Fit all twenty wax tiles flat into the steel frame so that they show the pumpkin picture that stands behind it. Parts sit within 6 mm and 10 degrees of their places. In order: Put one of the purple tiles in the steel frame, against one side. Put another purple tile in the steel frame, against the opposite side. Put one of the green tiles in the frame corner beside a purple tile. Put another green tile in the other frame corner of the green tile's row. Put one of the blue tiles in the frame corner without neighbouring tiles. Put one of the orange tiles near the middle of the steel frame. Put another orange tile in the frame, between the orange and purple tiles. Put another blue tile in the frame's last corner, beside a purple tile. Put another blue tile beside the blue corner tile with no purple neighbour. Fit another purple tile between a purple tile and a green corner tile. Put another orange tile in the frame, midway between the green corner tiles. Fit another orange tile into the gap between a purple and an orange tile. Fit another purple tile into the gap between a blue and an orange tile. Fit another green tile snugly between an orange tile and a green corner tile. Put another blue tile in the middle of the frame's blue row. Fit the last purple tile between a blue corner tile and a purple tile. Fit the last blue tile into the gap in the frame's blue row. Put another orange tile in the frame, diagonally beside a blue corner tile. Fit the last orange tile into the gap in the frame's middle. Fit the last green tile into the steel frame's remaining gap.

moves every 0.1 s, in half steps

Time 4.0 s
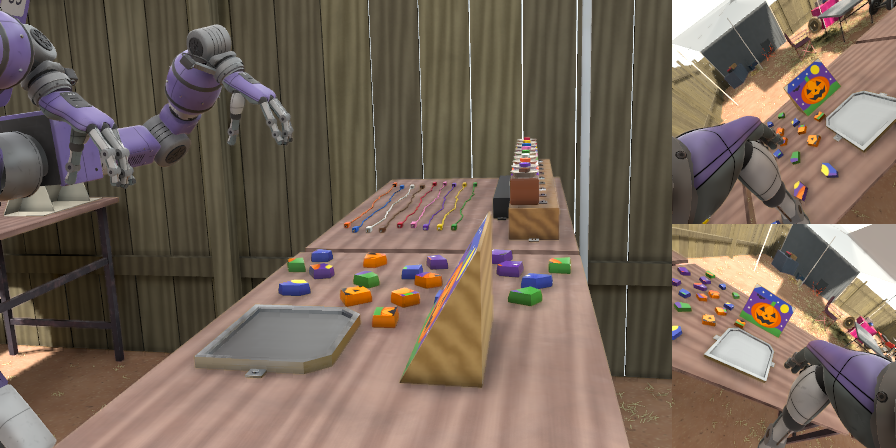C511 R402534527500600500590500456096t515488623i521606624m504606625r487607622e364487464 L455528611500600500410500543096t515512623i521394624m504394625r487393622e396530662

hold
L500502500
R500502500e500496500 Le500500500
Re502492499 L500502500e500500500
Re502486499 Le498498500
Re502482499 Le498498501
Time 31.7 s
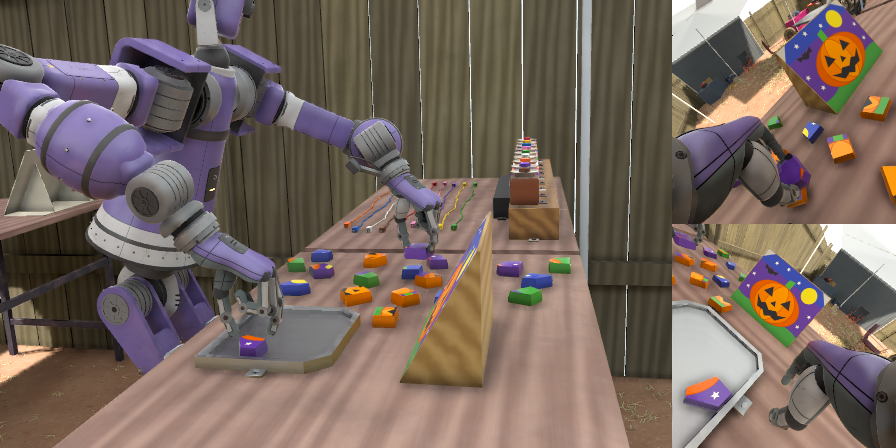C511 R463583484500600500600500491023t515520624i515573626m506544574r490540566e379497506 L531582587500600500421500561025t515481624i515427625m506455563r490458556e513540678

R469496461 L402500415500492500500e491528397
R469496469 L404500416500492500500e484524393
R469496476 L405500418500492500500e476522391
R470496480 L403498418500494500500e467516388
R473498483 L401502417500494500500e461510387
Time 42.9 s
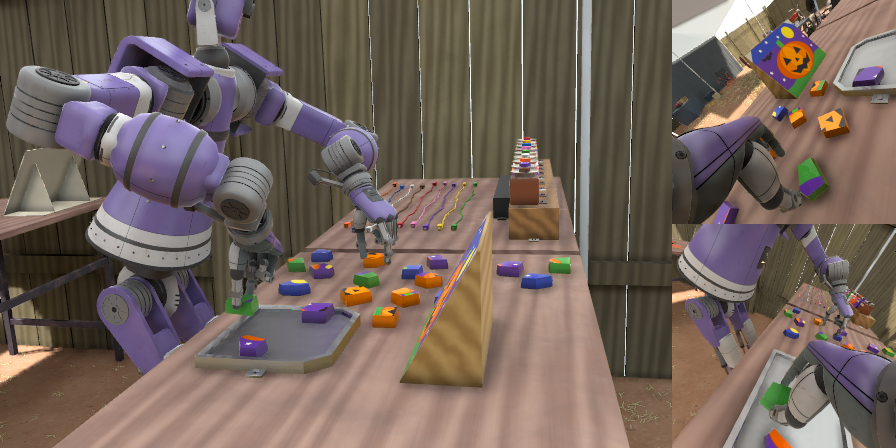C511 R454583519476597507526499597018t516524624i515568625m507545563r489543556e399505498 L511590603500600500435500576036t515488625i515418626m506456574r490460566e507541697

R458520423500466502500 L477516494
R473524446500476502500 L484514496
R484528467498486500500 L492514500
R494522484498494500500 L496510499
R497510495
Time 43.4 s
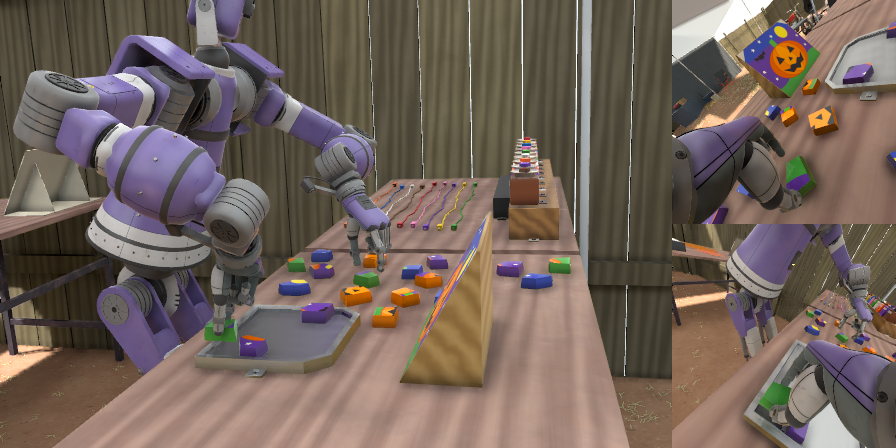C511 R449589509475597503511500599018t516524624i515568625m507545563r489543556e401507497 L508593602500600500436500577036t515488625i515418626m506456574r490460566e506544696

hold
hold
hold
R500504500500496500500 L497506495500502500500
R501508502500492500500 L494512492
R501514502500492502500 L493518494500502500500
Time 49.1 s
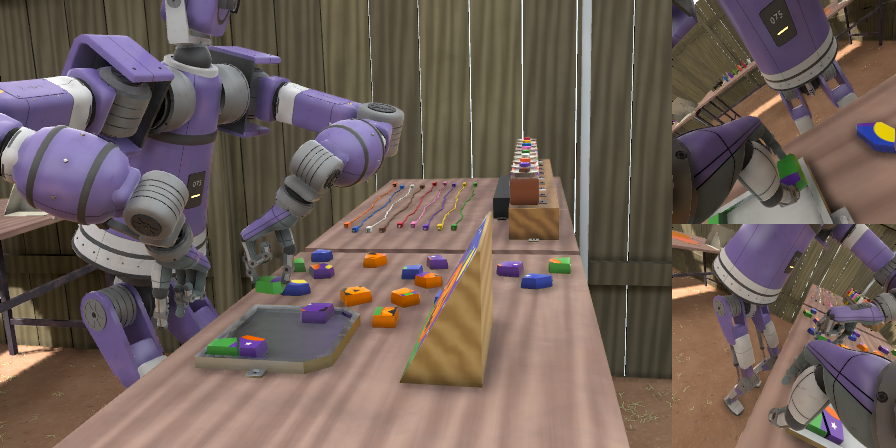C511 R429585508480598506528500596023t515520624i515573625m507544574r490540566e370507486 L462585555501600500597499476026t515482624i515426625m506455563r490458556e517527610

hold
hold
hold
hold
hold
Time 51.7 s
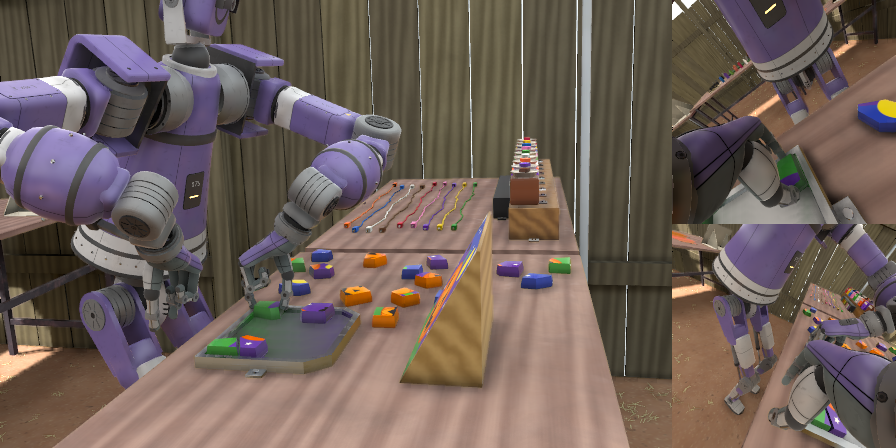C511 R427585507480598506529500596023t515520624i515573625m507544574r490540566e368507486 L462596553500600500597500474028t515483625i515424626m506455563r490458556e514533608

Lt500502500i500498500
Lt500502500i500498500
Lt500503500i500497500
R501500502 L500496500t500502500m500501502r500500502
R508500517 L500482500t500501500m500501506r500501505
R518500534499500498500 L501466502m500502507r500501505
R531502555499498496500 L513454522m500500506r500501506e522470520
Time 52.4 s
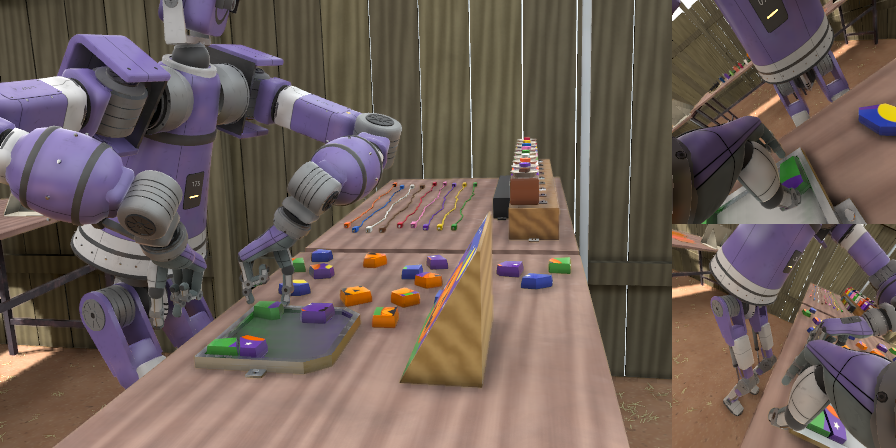C511 R429585511480598506529500596023t515520624i515573625m507544574r490540566e369508485 L462592554500600500597500474032t515486625i515421626m506457568r490459560e515532608

R540502576500498494500 L527452548m500500505r500501505e534466546
R549502593498498493500 L543464575r500501504e538472576
R554502603498498493500t499497500i500503500 L553478592m500500503e535480598
R557502609498498491500t499495500i500505500 L559488602r500500501e530482611
R558504612498498491500t500495500 L560494604e522482615
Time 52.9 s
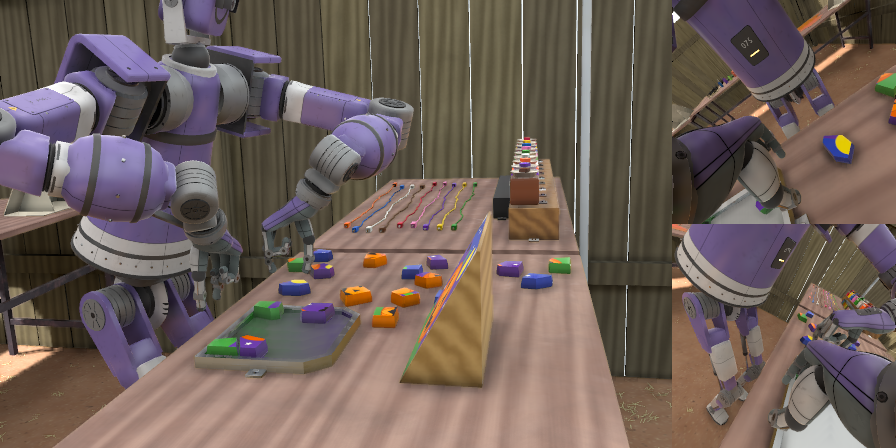C511 R442586534486599503527501596027t515518624i515576625m507544574r490540566e380516482 L472584573500600499597500474032t515486625i515421626m506457574r490460566e524525629

R559502610498498491500t500497500 L558496604e514482615
R559502608500498492500i500501500 L559494602e503480616
R557502607500498492500 L559494602e494480614
R557502609500498492500 L558494604e485476614
R557504607498498493500 L558496604e477478608
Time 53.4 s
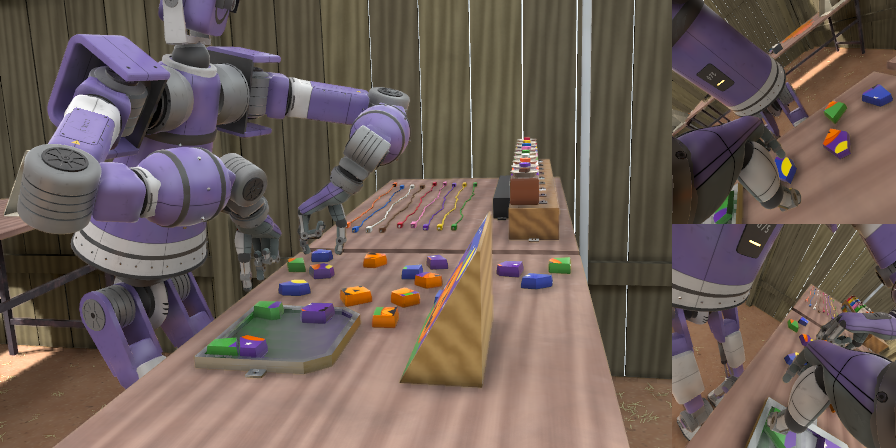C511 R455586560492600502525500597031t515515624i515578625m507544574r490540566e407533483 L486583597500600499597500474032t515486625i515421626m506457574r490460566e524520659

R557504607498498491500 L559496602e469476604
R554504603498498491500 L554496594
R549508593500498494500 L548496587
R540516576500498494500 L541496572
R530522559 L535498558
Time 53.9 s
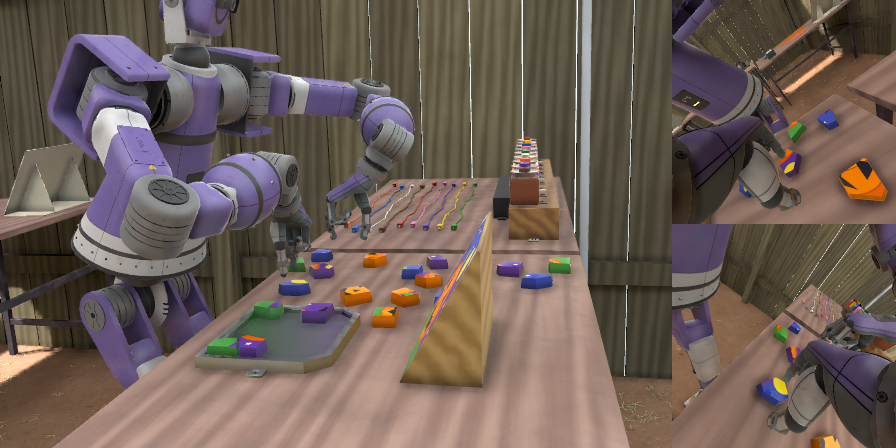C511 R470589587498600500523501597031t515515624i515578625m507544574r490540566e434546498 L500582623500600499597500474032t515486625i515421626m506457574r490460566e515515682

R520524536501500496500 L525498541
R512524519 L517498529
R504516507 L509498515
R500506502 L503500505
hold
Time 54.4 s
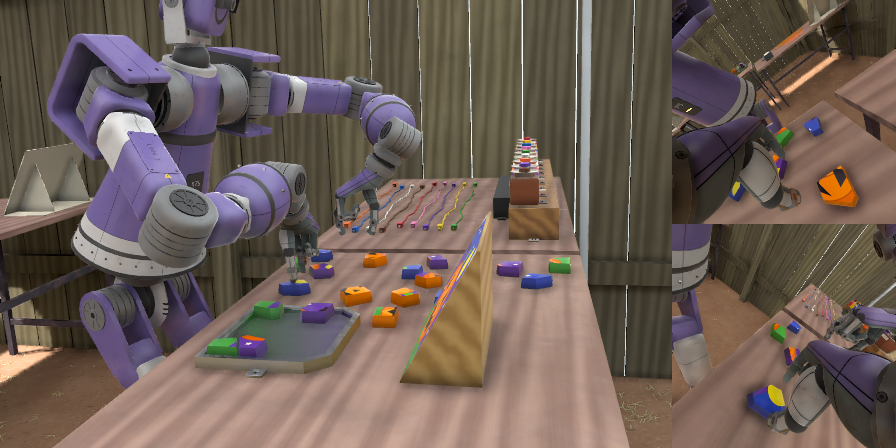C511 R473593593500600500523500597031t515515624i515578625m507544574r490540566e437550502 L504581630500600500597500474032t515486625i515421626m506457574r490460566e511513687

hold
R493504502
R488510505
R489516503
R494520500
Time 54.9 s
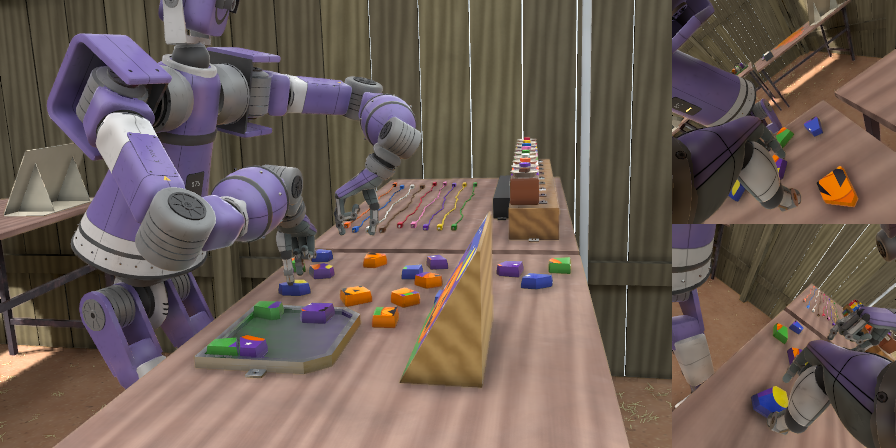C511 R471595593500600500523500597031t515515624i515578625m507544574r490540566e436551503 L504581630500600500597500474032t515486625i515421626m506457574r490460566e511513687

R498518500
R500512502t500503500i500497500
R500506502t500509500i500492500
R500504500t500512500i500488500
Rt500511500i500488500
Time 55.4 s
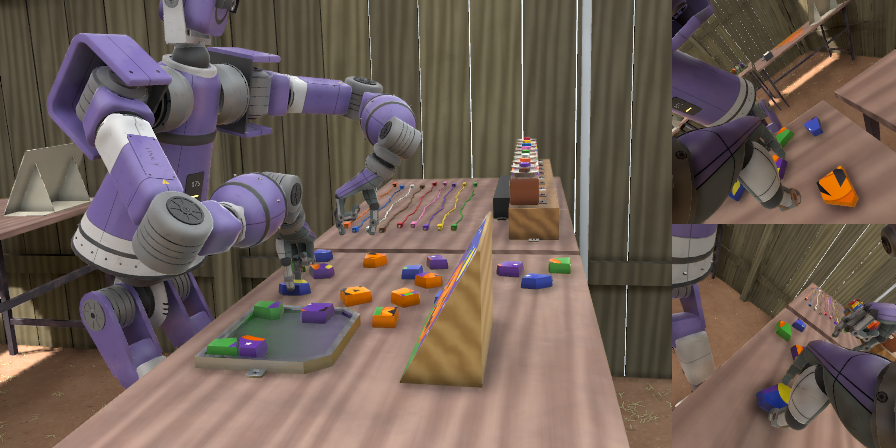C511 R471598593500600500523500597021t515522625i515572626m507544574r490540566e435552503 L504581630500600500597500474032t515486625i515421626m506457574r490460566e511513687

Rt500500499i500498500
Rt500504498i501494498m500500499r500500499
Rt501509498i502490497m500500497r500500497
Rt501512498i502489497
Rm500500497r500500497
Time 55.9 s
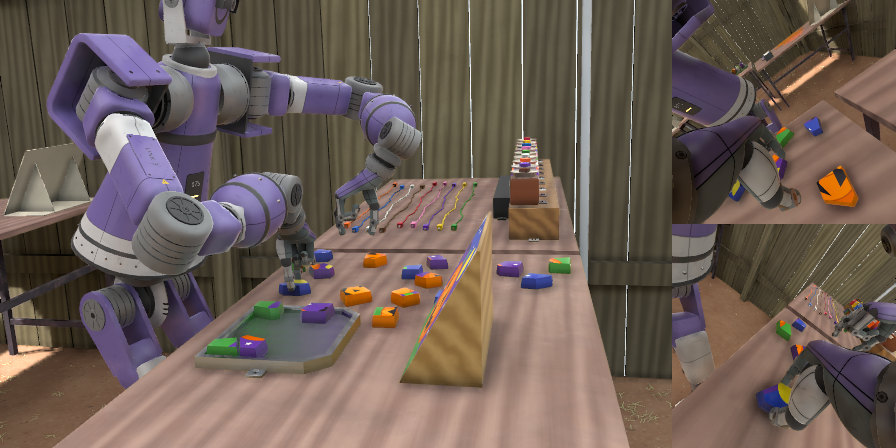C511 R471598593500600500523500597020t515521624i515570625m507544571r490540564e435552503 L504581630500600500597500474032t515486625i515421626m506457574r490460566e511513687

Rt501512498i501489498m500500497r500500497
Rm500500497
R500500502m500500497r500501497
hold
Rm500500497r500501497
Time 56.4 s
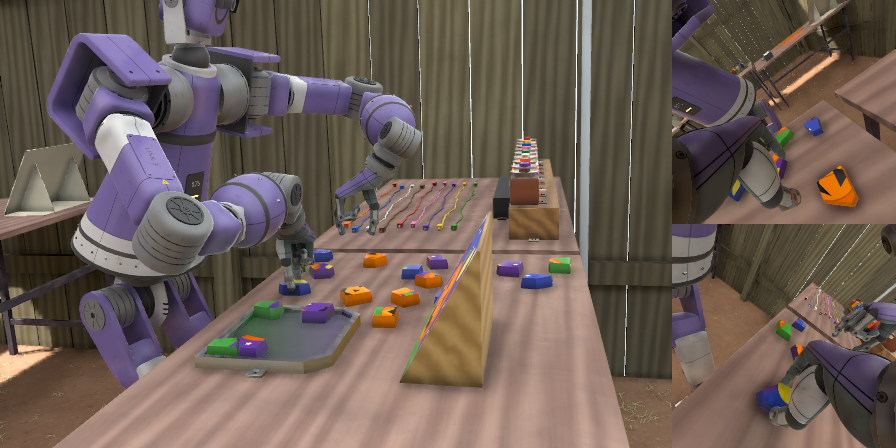C511 R471598594500600500523500597020t515522624i515570625m507544567r490541559e435552503 L504581630500600500597500474032t515486625i515421626m506457574r490460566e511513687

hold
Rm500500497r500501497
hold
R498492500 L493500496500494500500
R498474500m500501499r500501499 L481502487500484500500
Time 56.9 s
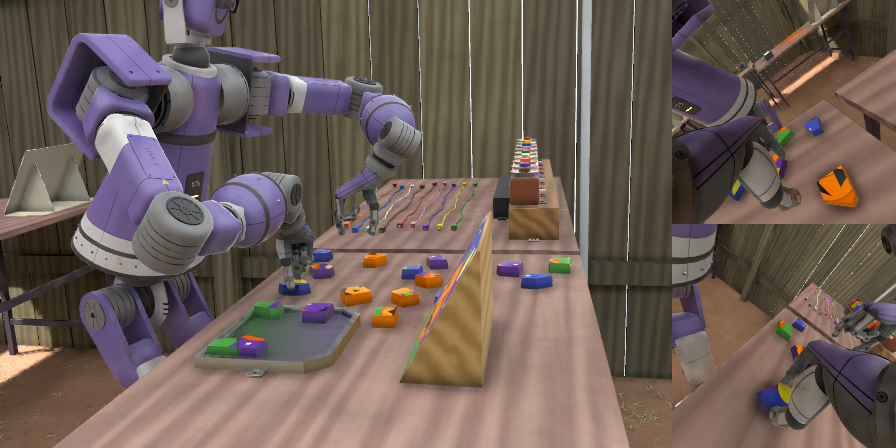C511 R471597594500600500523500597020t515522624i515570625m507544563r490542556e435552503 L503581630500600500597500475032t515486625i515421626m506457574r490460566e511514687

R498452493498498500500 L465502475500470500500
R494434482498494500500 L451504465500456500500
R489436456500490500500 L443506455500446500500
R481452421500482500500 L442506446500438500500e494500509
R477472395500476500500 L445506441500432500500t500502500i500497500e494500509
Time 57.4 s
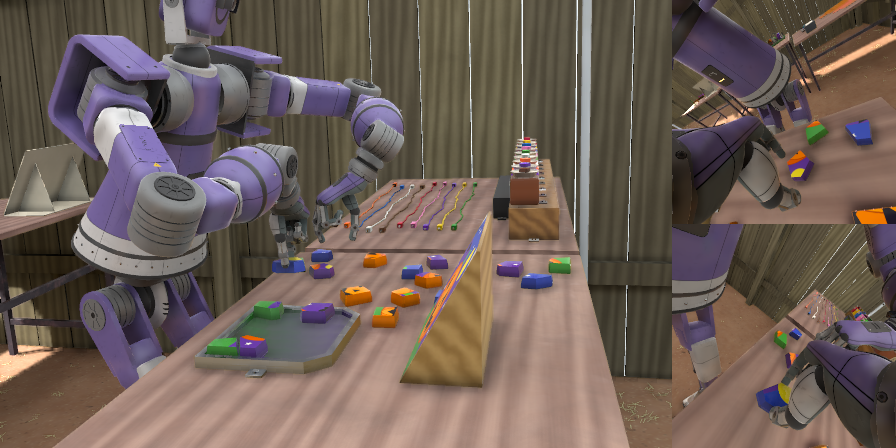C511 R468584585500600500516500599021t515522624i515570625m507545563r490543555e433543495 L492583620500600501599500514032t515486625i515421626m506457574r490460566e510515689

R478488383500474500500 L453506441498430500500e494500509
R485498381500472502500 L463508441498432501500i500498500
R491500380500472502500 L476506440498432501500
R500500378500472500500 L487506439498432500500
R506502378500472502500 L495506437498430500500
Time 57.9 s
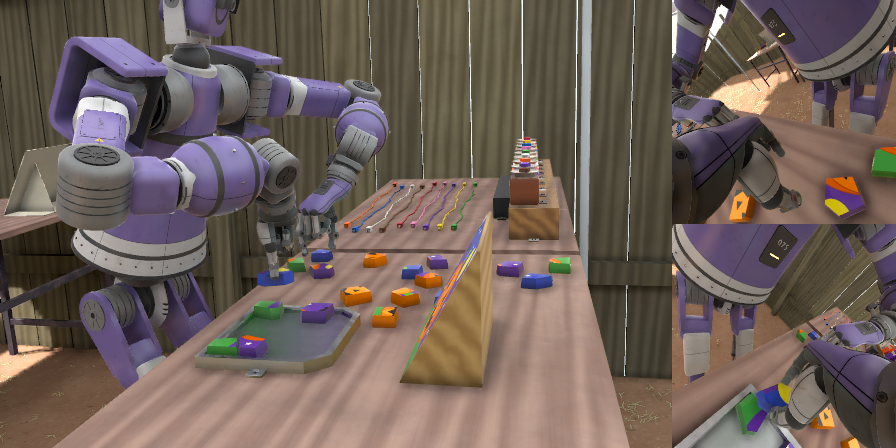C511 R465582554501600500492500600021t515522624i515570625m507545563r490543555e414530483 L483584604500600501573499569035t515488625i515418626m506457574r490460566e510516689

R512502379500470502500e480472489 L504506437498430500500
R520500379498470501500e496476493 L516506436498430500500
R527502379498472500500e509482496 L527508435498430500500
R534502383498472500500 L537508435498430500500
R536504390498472501500 L545508435498432500500
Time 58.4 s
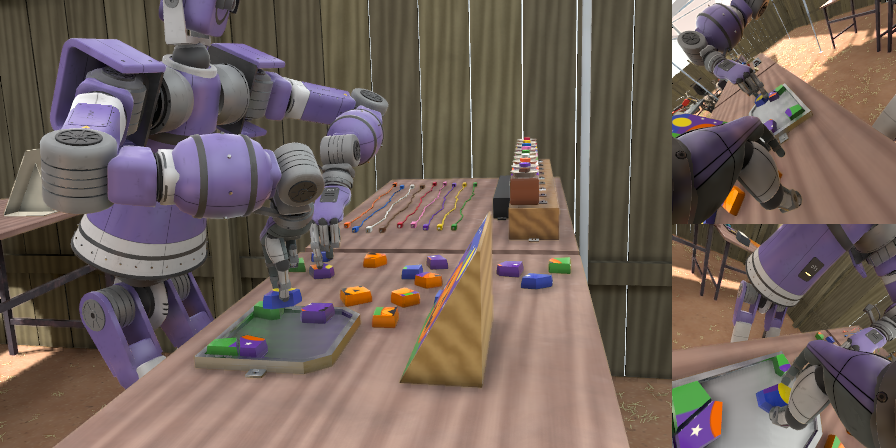C511 R471582524501600501467500594021t515522624i515570625m507545563r490543555e413525481 L488586588499600501519500598035t515488625i515418626m506457574r490460566e513523682

R540506401498476501500 L553510439499436498500
R538514415498480501500 L555516446499442498500
R534520430498482500500 L553522454500450498500
R524526453498488500500 L541528467500464498500
R513530472498494501500 L526530480500480498500
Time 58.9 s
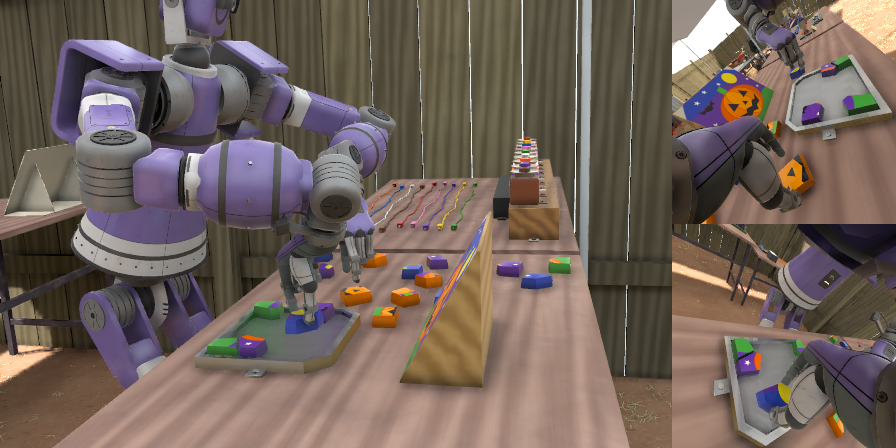C511 R480586504501600501451499587021t515522624i515570625m507545563r490543555e424526484 L500591575499600500473499596035t515488625i515418626m506457574r490460566e516533671

R505524489498496501500 L512524493499492498500
L504512499
L502504500500498500500
L500500500
hold
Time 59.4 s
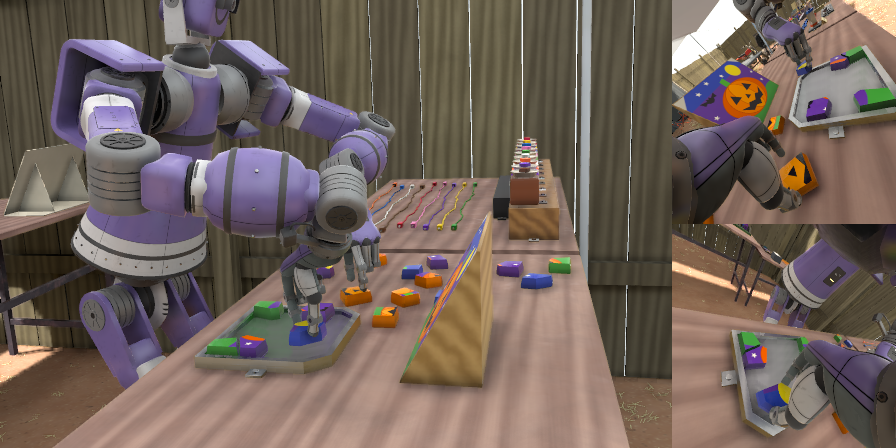C511 R480589502500600500449500586021t515522624i515570625m507545563r490543555e425528485 L502594574499600500469500595035t515488625i515418626m506457574r490460566e515535670

R500504502 L498500500500498498500
R499510504498502500500 L498502500500494498500
R499516504 L496504499500490500500
R498518501500500500500 L494510499500488500500
R500520500 L494516499500490500500e498512493
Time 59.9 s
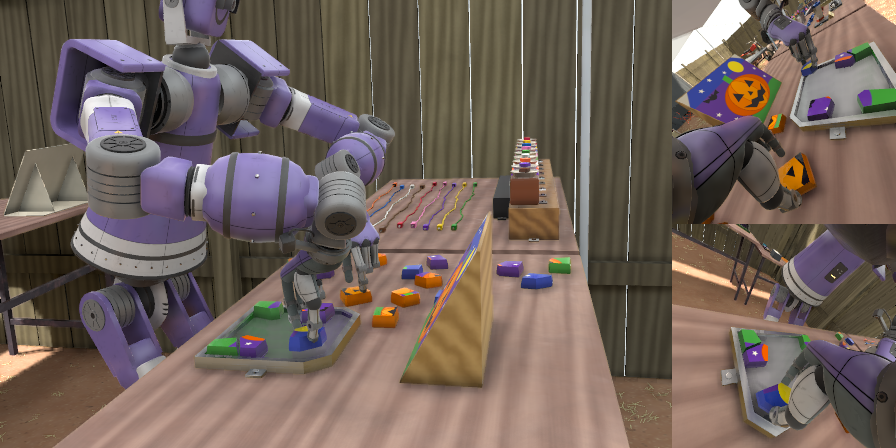C511 R480591503500600500450500587021t515522624i515570625m507545563r490543555e425529485 L501595574500600500464500593035t515488625i515418626m506457574r490460566e515537669

R500520500 L496520499500494500500e497508495
R500518500 L500518500
R500514500 L500512500
R500508500t501506499i501494499 L500508500t500494500i500505500
R502504499t499500500i500499500 Lt500489500i500511500
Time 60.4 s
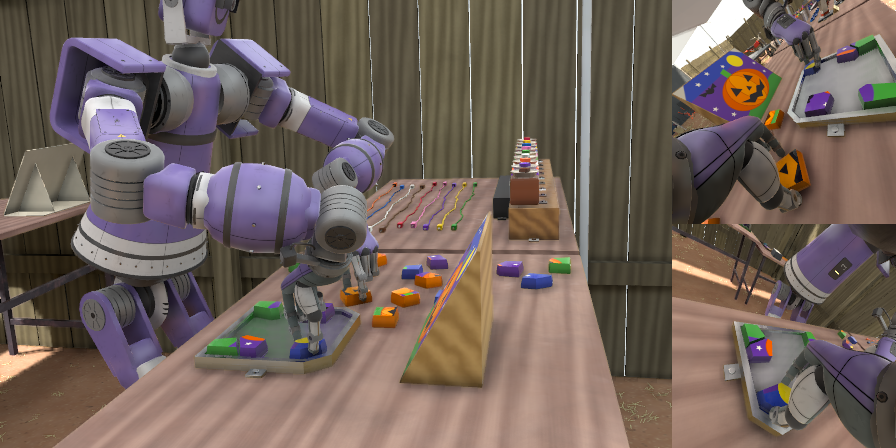C511 R480595503500600500450500587021t515522624i515571625m507545563r490543555e426530486 L501598574500600500461500592034t515487625i515419626m506457574r490460566e514539668

Rt500499500i500501500 Lt500488500i500512500
Rt500498500i500502500 L500500500t500489500i500512500
Rt500498500i500502500 Lt501498499i501505499m500500499
Rt500497500i500503500 Lt501493498i501509498m500500497r500500498
Rt500498500m500500502r500499502 Lt502489497i502512497r500500497
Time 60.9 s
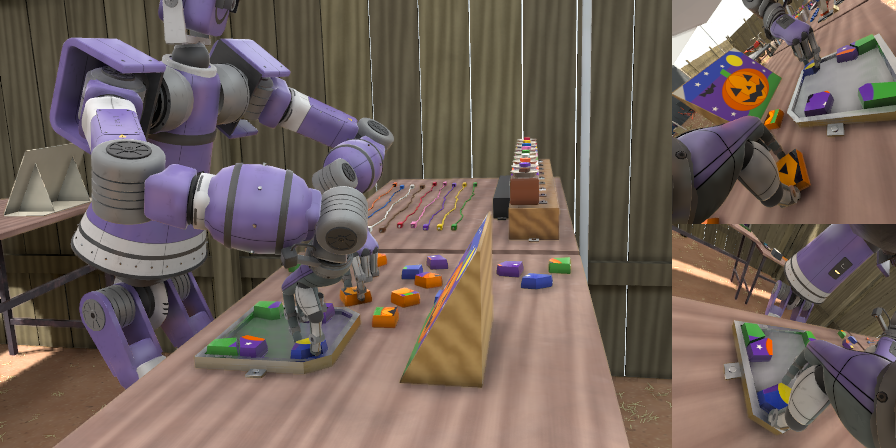C511 R480596503500600500450500587026t515518624i515574626m507545563r490543555e426530486 L501599574500600500461500592026t515482625i515426626m506457572r490460565e514539668

Rt500499500m500499506r500499505 Lt501488498m500500497
Rm500498507r500499505 Lt501486498i502512498m500500497r500500497
R500494500m500499507r500499505 L500490500i501512498m500500497r500500497
R500484500t500501500m500500505r500499505 L500472500m500500497
R499472498m499500504r500499505 L497450495500502500500m500500497r500499497
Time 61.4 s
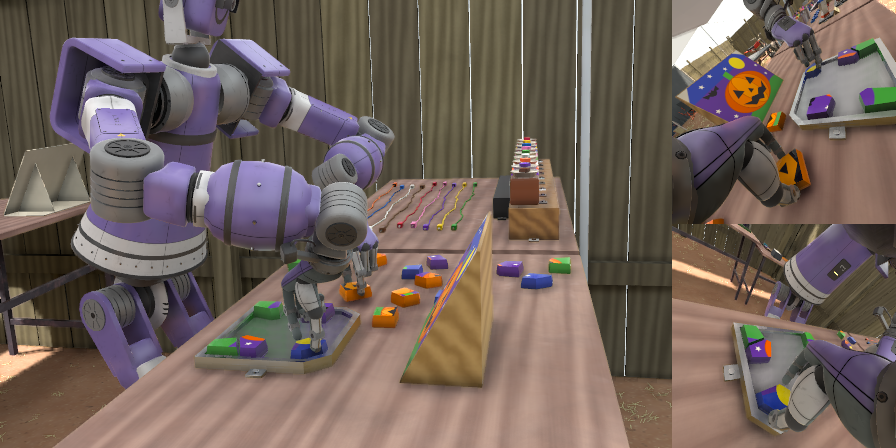C511 R480594502500600500450500587026t515518624i515575626m507543572r490541563e426530486 L501595574500600500461500592025t515481624i515426626m507457568r490460560e515538668

R496462493r500499503e492476490 L489432487500504500500
R489460479m500500501 L472432464500510500500t500487498m500500497r500499497
R477462459 L450448436500520500500e528496416
R467472444r500500501 L433472415500526500500e522510390
R462480432 L427488405500528500500m500499498r500499499e510516379
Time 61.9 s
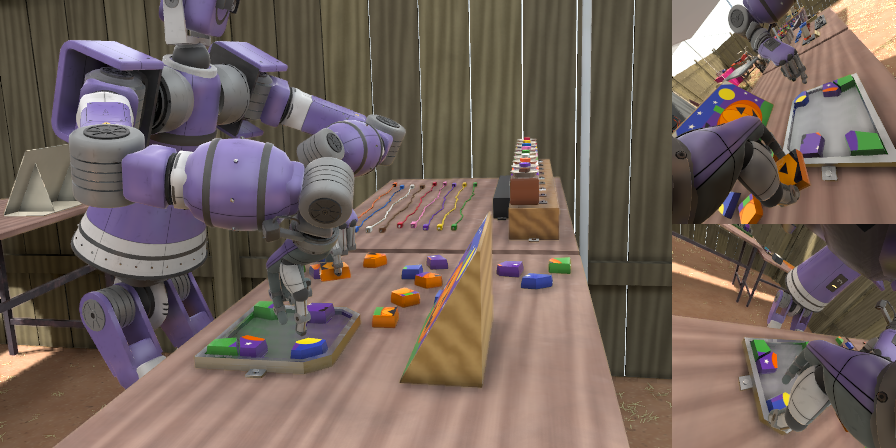C511 R475584493500600500450500587026t515519624i515575626m506543574r490540566e421524483 L489582560500600500475500597025t515481624i515426626m507457564r490458557e520536653

R462486432 L425496405500530500500e500516378
R463490435 L425500405500530500500e491512380
R467492442 L429502408500528500500e483510388
R470492447 L433504415500526500500e476506399
R476494457 L442512427498522501500e475508421
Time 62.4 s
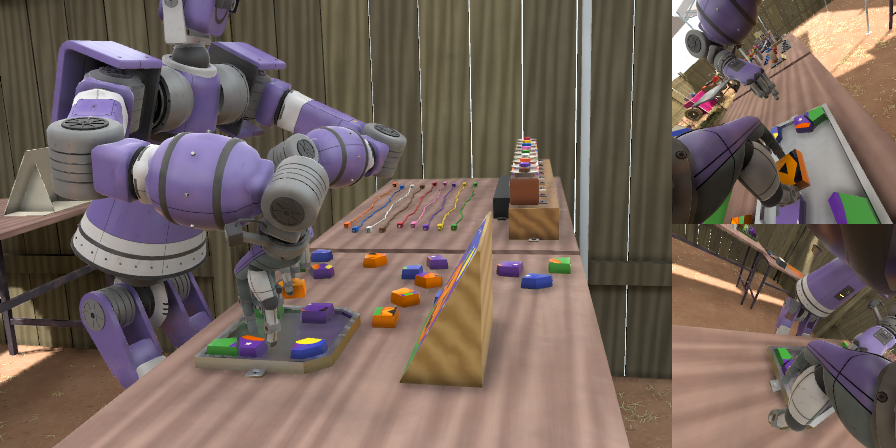C511 R466582478500600500450500587026t515519624i515575626m506543574r490540566e416521481 L472583536500600501500499600026t515481624i515426626m507456563r490458556e518539623

R480494464 L453520441498518501500
R484496473 L469526459498512500500
R487498478 L483528479500508500500
R493498486 L493522494
R497500495
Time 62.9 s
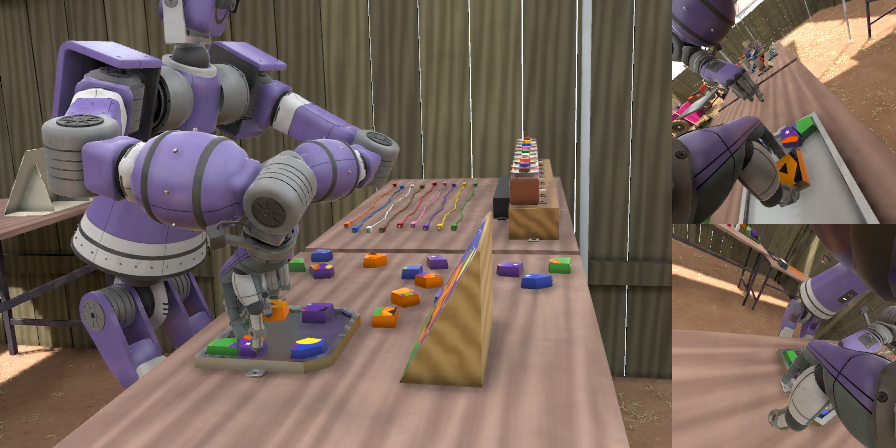C511 R463581472500600500450500587026t515519624i515575626m506543574r490540566e414520481 L466589529500600501509499600026t515481624i515426626m507456563r490458556e513541613

R500500500
L502500500
hold
L500504500
L500510500
L500516500
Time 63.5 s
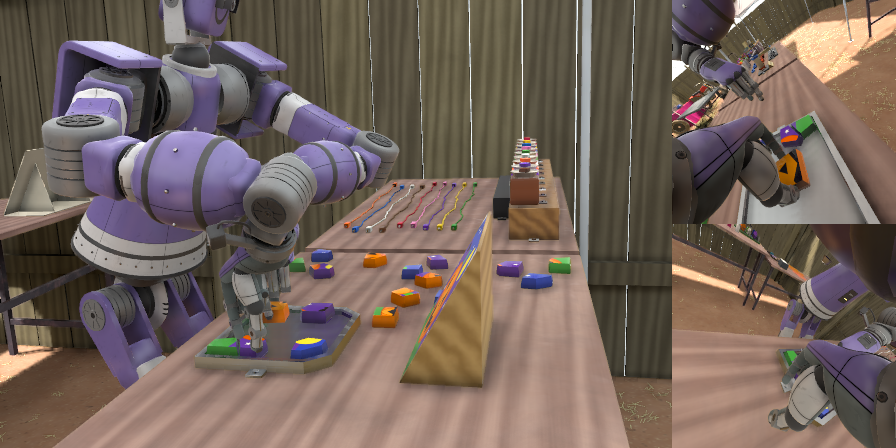C511 R463581472500600500450500587026t515519624i515575626m506543574r490540566e414520481 L466590529500600500509500600026t515481624i515426626m507456563r490458556e513542614

L500520500
L500520500
L502520500
L500518500
L500514500
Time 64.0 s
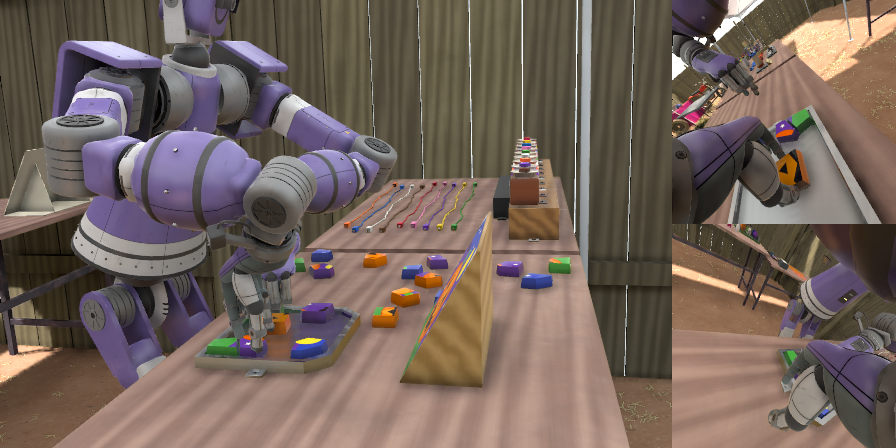C511 R463581472500600500450500587026t515519624i515575626m506543574r490540566e414520481 L466595529500600500508500600026t515481624i515426626m507456563r490458556e511545615

L500508500t501493499i501507499
L500504500t500499500i500501500
L500502500t500501500i500499500
Lt500502500i500498500
Lt500502500i500498500
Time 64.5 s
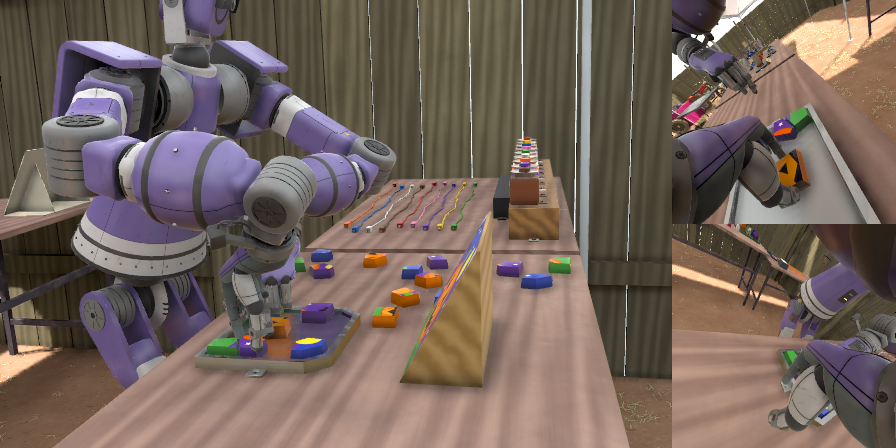C511 R463581472500600500450500587026t515519624i515575626m506543574r490540566e414520481 L466596529500600500509500600029t515483625i515424626m507456563r490458556e511546615

L500500500t500503500i500498500
Lt500501500i500498500m500500502r500501501
L500490500m500501506r500501505
L500470500m500502507r500501505
L500442500m500501507r500501506e517468492
L500414500m500500505r500501505e520454487
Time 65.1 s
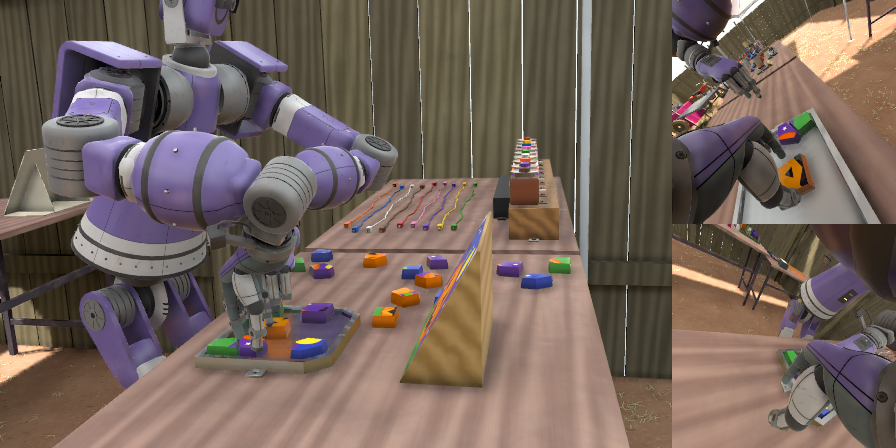C511 R463581472500600500450500587026t515519624i515575626m506543574r490540566e415521481 L466590529500600500509500600030t514485625i515422626m507457570r490459562e513543614

L500394500i500501500e521444481
L500378498m500499502r500500502e520434478
R501500511500502500500 L500370500500500500500r500500501e519428476
R502500532500504500500 L500370500e515424475
R504504559500508500500 L510378511
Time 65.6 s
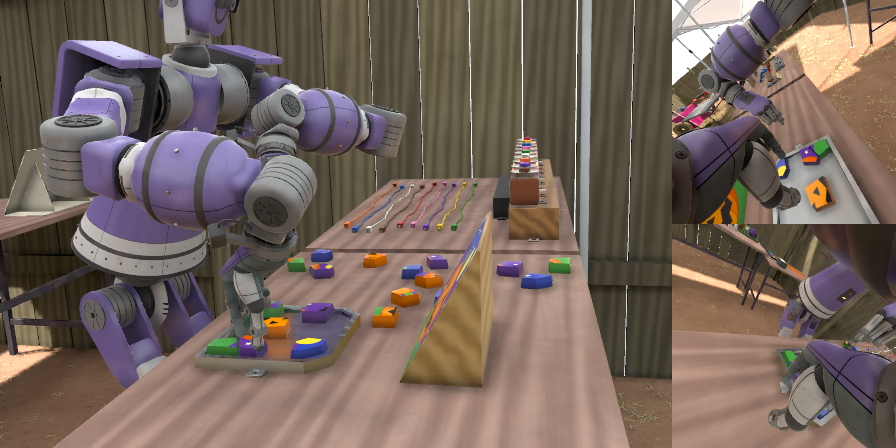C511 R464581475500600500451500587026t515519624i515575626m506543574r490540566e413521480 L466559529500600500508500600031t514485625i515422626m507456574r490460566e518526609

R507502584500512500500 L526388529
R512502606500516500500 L548414554
R518504624500518500500e482506499 L570446580500498500500
R521504629502518499500t500495500i500505500e494506500 L581474595
R522504632502518499500t500491500i500508500e503510503 L583488602502498500500
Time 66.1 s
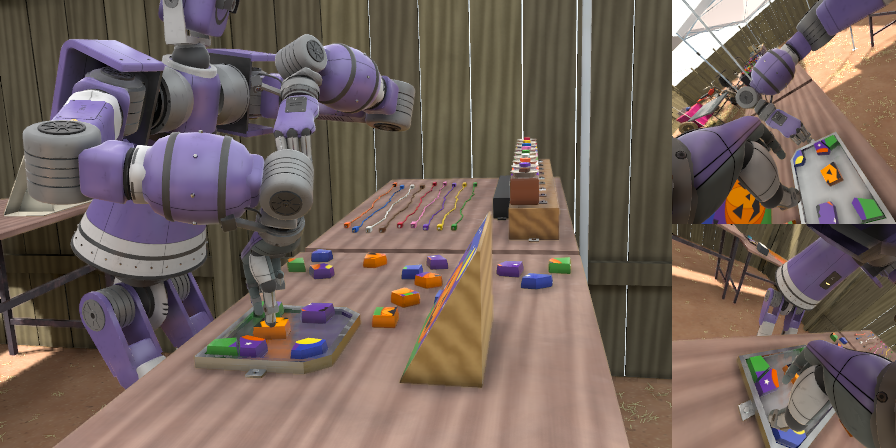C511 R467582502500600499463501593027t515518624i515576626m506543574r490540566e408522480 L479540544500600499508501600031t514485625i515423626m507456574r490460566e525516625

R524504632502520500500e515516506 L581494605502498500500
R527506631502520500500e527520507 L576496606502496500500
R528506631502520500500e537522509 L574496608
R532506632502520499500e548524514 L572496613
R534504633502520499500 L569496617500498500500
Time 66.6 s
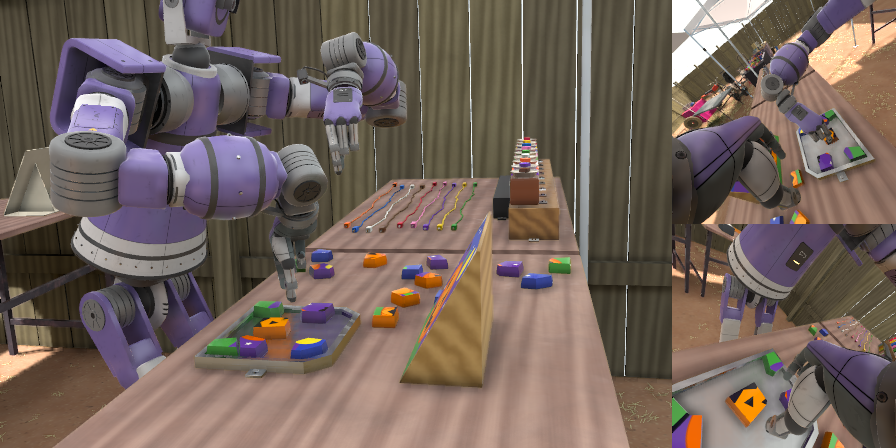C511 R473584535500600499480501598038t515510624i515583626m506543574r490540566e416527483 L498538572500600500506500600031t514485625i515423626m507456574r490460566e523516662

R535504631502520499500 L565496616
R538504627500518498500 L558496614502496500500
R542506628500518500500 L556494620
R544506629500520500500e590524550 L553496623
R546504625500520498500e589520556 L551496622500498500500
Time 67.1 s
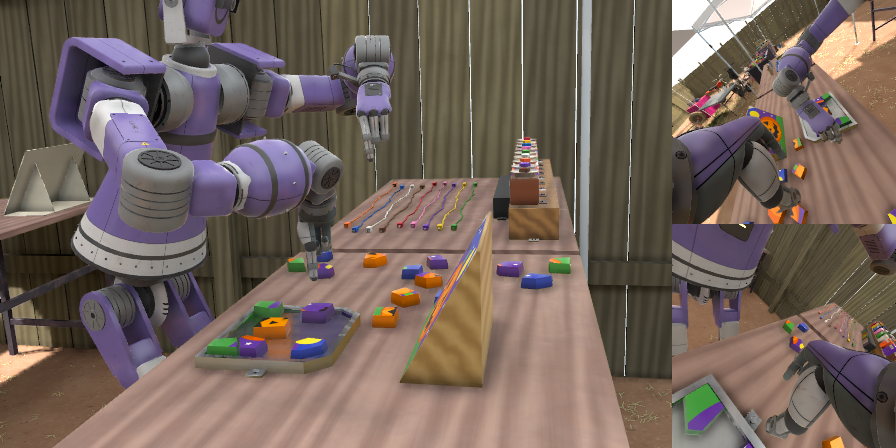C511 R483585569499600499497501600038t515510624i515583626m506543574r490540566e436535492 L513537603500600500503500600031t514485625i515423626m507456574r490460566e503509697

R549504624500520498500e587520565 L547494623
R551504624502520499500e585522578 L542494626502498500500
R553506623500520498500 L537494629502498500500e400452553
R554506619500518498500 L534496626502498500500e412466539
R556506620500518498500 L529494627500498498500e423472526
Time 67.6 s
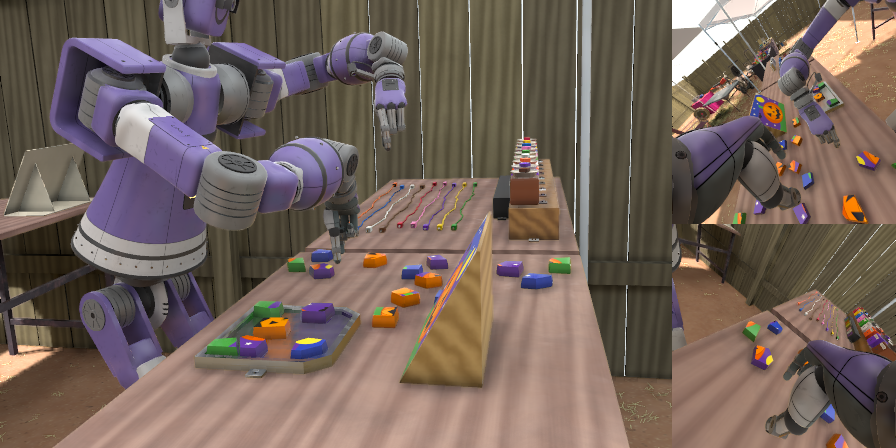C511 R495586601500600500513500599038t515510624i515583626m506543574r490540566e458539513 L523535636500600499501501600031t514485625i515423626m507456574r490460566e477496713

R559506618500520500500 L526496626502498500500e435478519
R561506617500520500500 L521496627502498500500e445488515
R561508610500518498500 L518496622
R554516594500516498500 L514496607500498498500
R546522578500514498500 L510496589
